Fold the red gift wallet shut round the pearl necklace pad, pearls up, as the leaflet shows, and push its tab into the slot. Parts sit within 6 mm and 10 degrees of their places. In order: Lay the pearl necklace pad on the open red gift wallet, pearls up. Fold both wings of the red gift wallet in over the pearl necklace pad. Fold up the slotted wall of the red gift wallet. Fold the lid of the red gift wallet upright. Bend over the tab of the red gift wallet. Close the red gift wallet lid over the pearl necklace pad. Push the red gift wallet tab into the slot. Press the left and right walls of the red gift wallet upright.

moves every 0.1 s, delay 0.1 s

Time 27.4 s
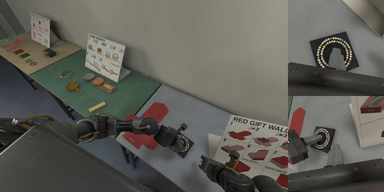C548 R570661297497577564593525473000e634612219 L552678318558580516526501404000e445631319

L488504483499504501500
L493502491500503501500
L497500496
L499494499
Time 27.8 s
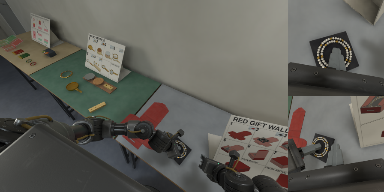C548 R570661297498577564593525473000e634612219 L548678312558580513521500402000e443632318

L500487500
L501481501
L500481500
L500487500
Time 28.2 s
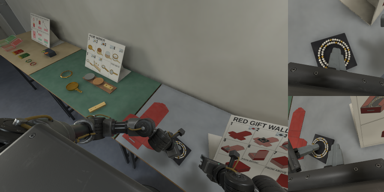C548 R570661297498577564593525473000e634612219 L548673312558581513521500402000e445631320

hold
hold
hold
Re496504498
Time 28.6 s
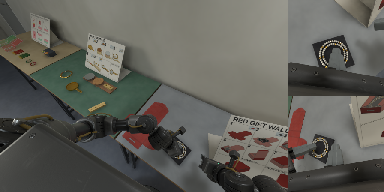C548 R570661297498577564593525473000e634612219 L548671312557581513521500402000e446631320

Re491512492
Re485519486
Re482522484
Re480522485
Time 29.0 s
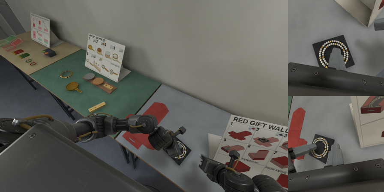C548 R570661297497577564593525474000e629618215 L548671312557581513521500402000e446631320

Re478522485
Re476522485
Re476521488
R498501500500502500500e480517494 L498500502499498500500
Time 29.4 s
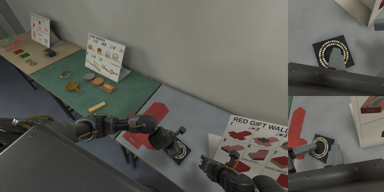C548 R570661297497577564593525474000e621626210 L548671312557581513521500402000e446631320

R496501501500504500500e485512499 L495499505497496499500
R494503501499507500500e483512503 L491498510495494499500
R491504501499510501500e478515503 L487498514493492498500
R488506501498513502500e472519502 L483498519491489498500
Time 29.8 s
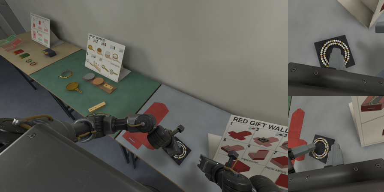C548 R568662297501577563591525468000e614631210 L546671314557581512526496404000e443630321

R486508500498516502500e471518505 L479498522490486498500
R486512499497516502500e485508518 L478499524489485498500
R487516499497515501500e497499529 L478502523489485498500
R491518500498512501500e506492532 L482505519491488498500
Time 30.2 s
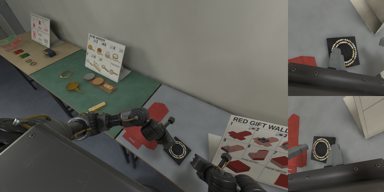C548 R564666297511579560582527450000e608635216 L538670323558581512542482411000e435629322

R493519500498508501500e506491529 L486507515493491498500
R495516499499505501500 L491509510496494499500
R498514499 L495509505
R500509499 L498506501499499500500
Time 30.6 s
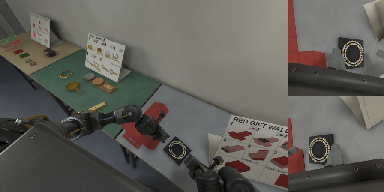C548 R561672297516580557576527441000e612630227 L533673328558581511552474419000e430629321

R501505500499500500500
L500501501
L500500500
hold
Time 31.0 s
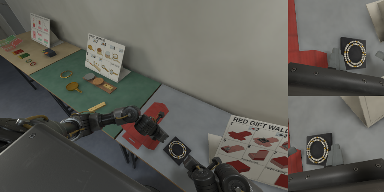C548 R561674297516581557576526441000e612629228 L533674328558581511552473419000e429629320

hold
hold
R501500500
hold
